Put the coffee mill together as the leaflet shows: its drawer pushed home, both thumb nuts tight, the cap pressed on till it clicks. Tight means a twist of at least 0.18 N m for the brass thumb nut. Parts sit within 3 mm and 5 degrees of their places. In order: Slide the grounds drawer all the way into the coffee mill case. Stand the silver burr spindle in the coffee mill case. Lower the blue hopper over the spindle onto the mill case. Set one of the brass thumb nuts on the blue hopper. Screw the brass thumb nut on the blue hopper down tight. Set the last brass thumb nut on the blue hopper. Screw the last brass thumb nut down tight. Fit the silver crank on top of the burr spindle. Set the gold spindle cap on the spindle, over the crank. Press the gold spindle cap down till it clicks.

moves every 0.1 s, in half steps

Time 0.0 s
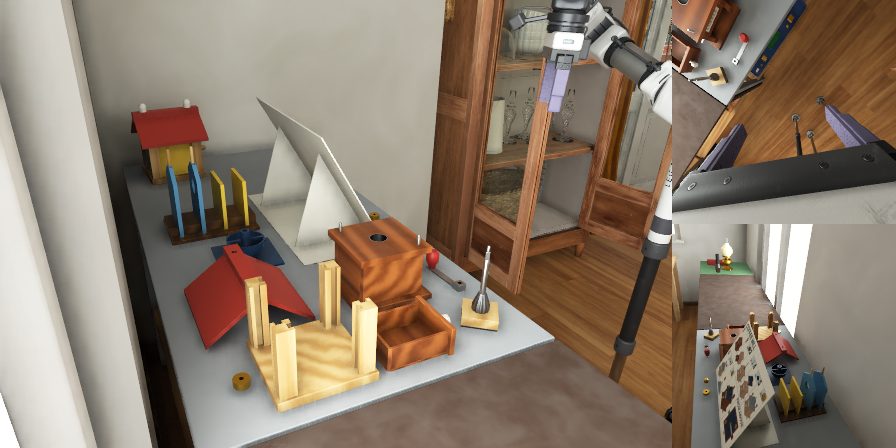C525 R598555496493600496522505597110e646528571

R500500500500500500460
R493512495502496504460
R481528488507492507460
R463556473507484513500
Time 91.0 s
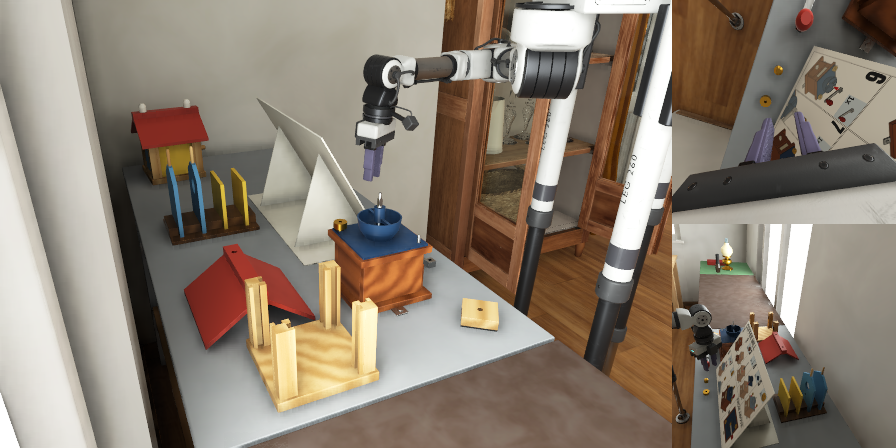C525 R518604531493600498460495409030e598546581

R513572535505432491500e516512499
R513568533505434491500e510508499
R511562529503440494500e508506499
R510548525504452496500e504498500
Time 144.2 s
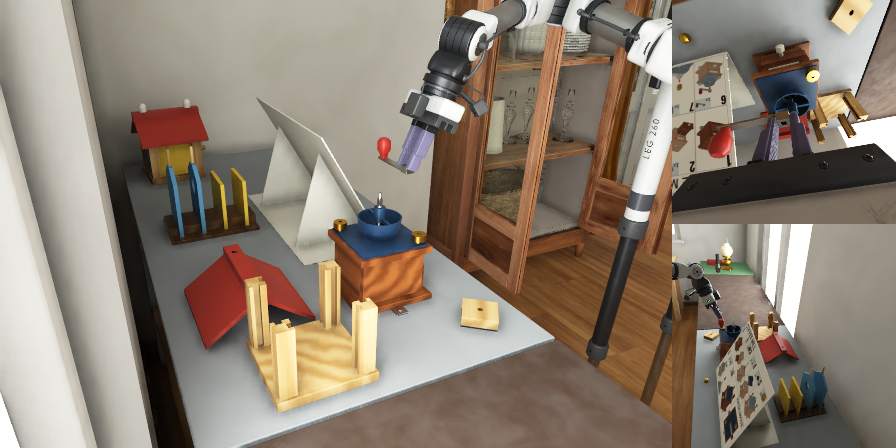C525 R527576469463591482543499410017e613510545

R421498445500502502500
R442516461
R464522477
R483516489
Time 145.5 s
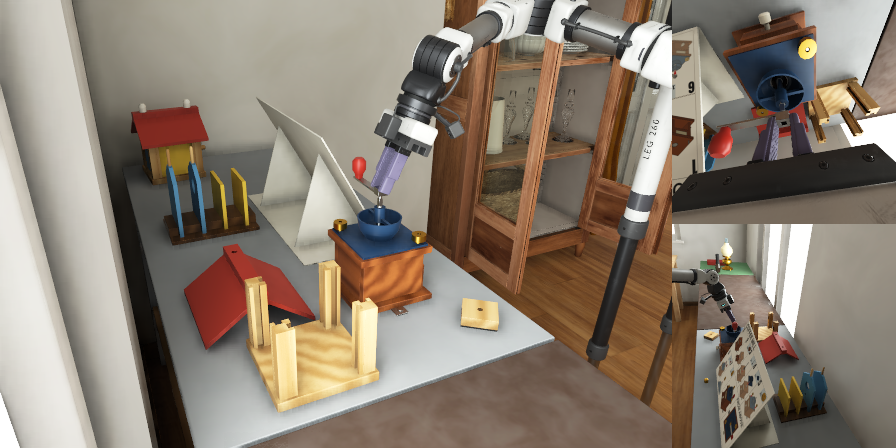C525 R517584461462591482542500409017e599514537

R500518500
R500516500
R500516500
R500516500
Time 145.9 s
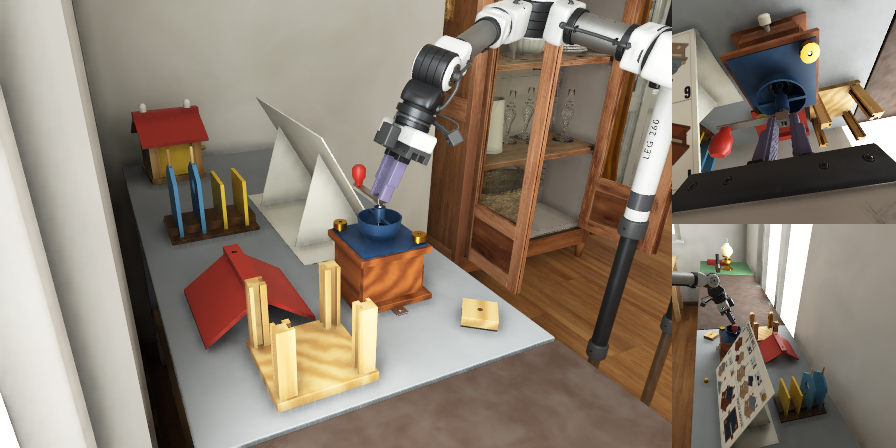C525 R517588461462591482542500409017e599516537

R500514500
R500508500
hold
hold
R500504502502500500523
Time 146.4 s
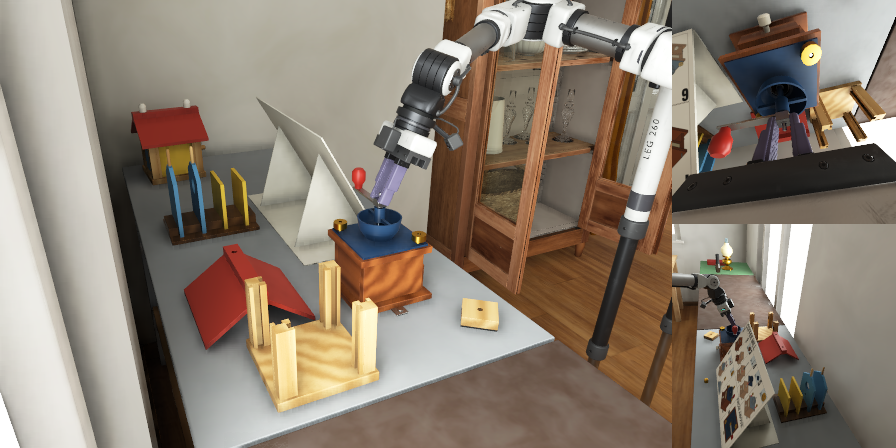C525 R517589461462591482542500409017e598517537

hold
hold
R500502500
hold
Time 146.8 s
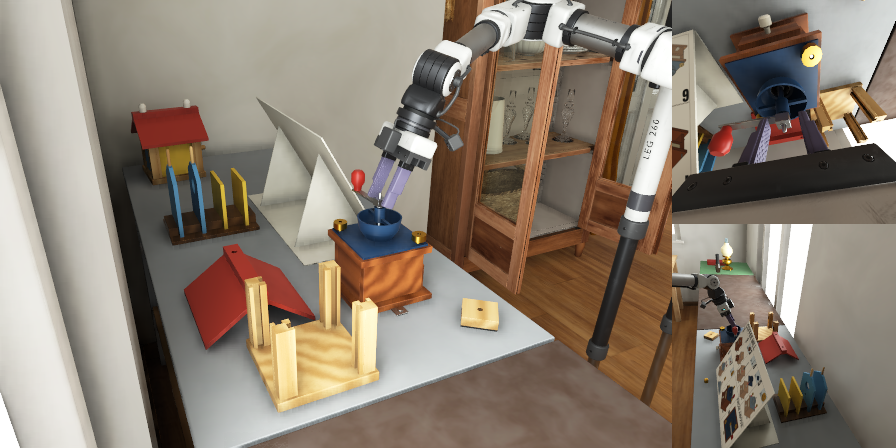C525 R517589461462591483542500409040e598517537

hold
R500496500
R504480502
R511458507
R514440523500504500500
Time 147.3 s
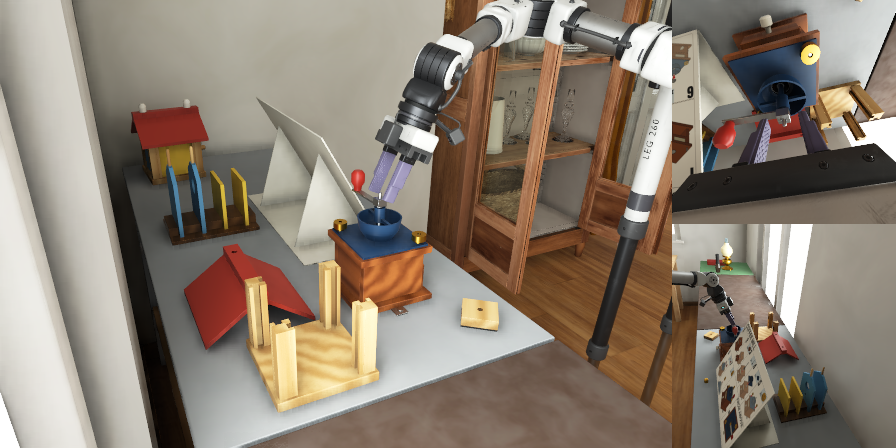C525 R518585462462591483542500409040e600514538

R518436547502510500500
R521456582506520499500
R524480614508530499500e566488538
R526496632508538499500e570512546
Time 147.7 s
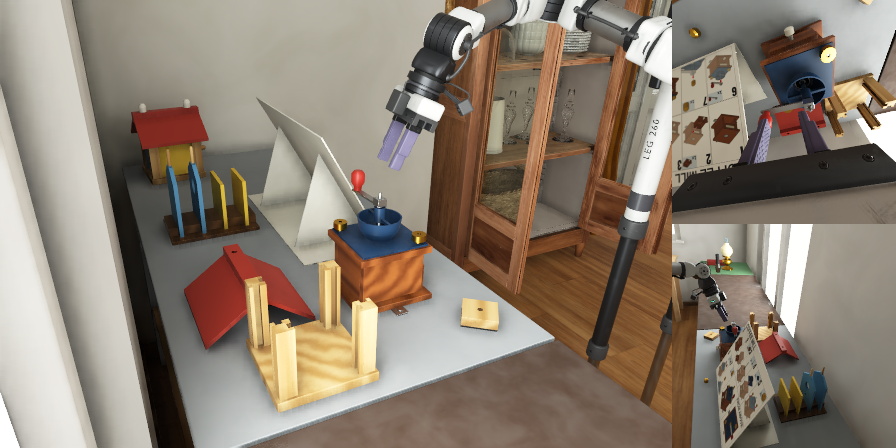C525 R522576477460591492529504404040e611508543

R526504632506542499500e568512540
R523530620502544500500
R521562603496544502500
R518594583494540503500
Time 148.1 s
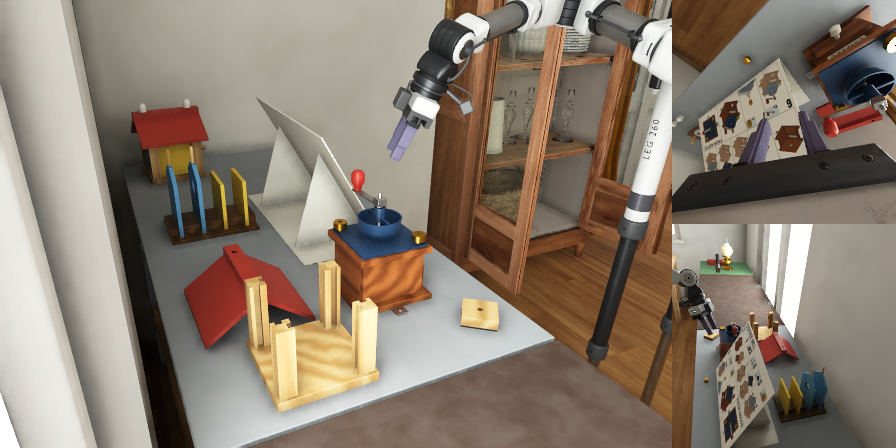C525 R527582502459591505499505400040e623512551

R514610567496534502500
R511618557498528502500
R511618553498526504500
R510608547498524504500e509568513
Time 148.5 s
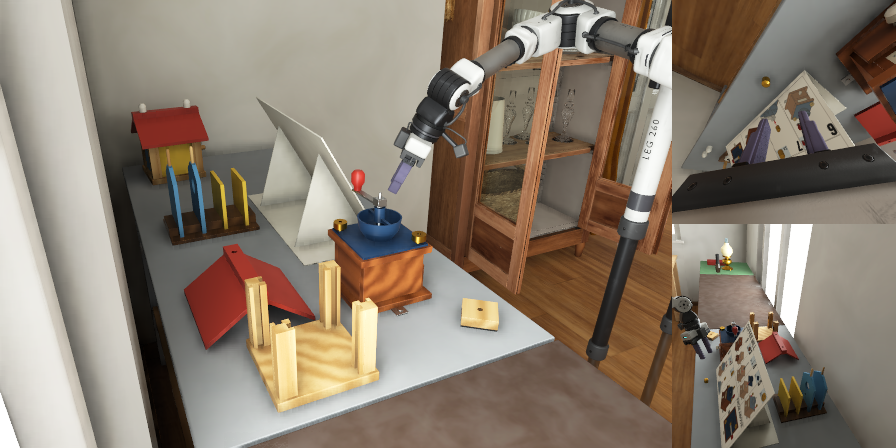C525 R529605515459591511477502403040e626524554

R510592539498520502500e507566509
R507568530498514502500
R506546520498510502500
R503524512500506500500
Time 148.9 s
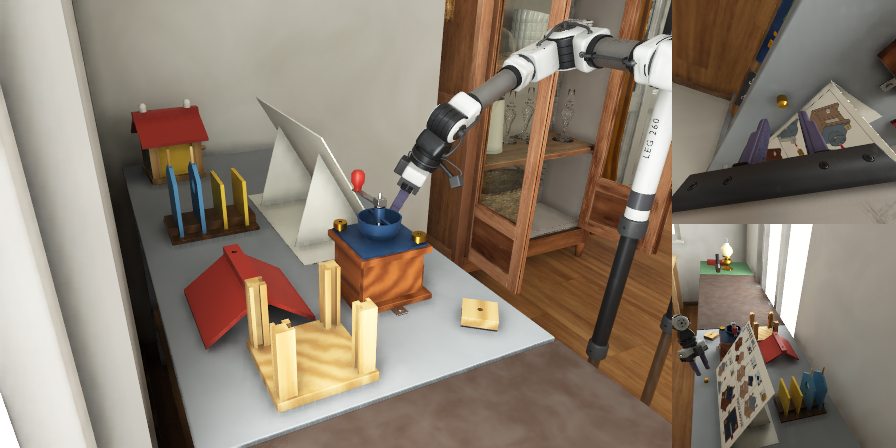C525 R531621521459590514466500406040e627535556

R500506504
hold
hold
hold
